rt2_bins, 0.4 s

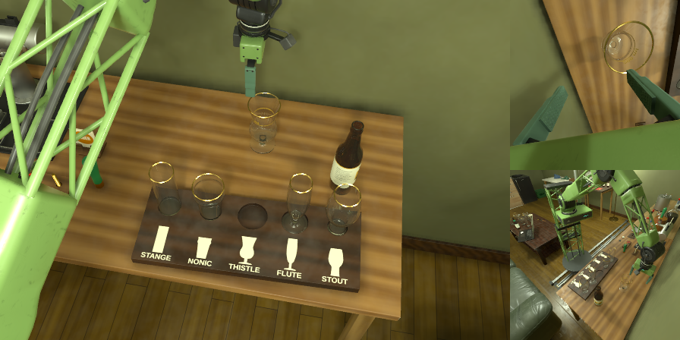R 1007 69 184, 0 -1 -100, -94 -34 0, 104. Camera 246 -319 1049, 50 25 -83, 46 -89 1

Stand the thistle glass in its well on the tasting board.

0 98 95 123 128 128 128 0
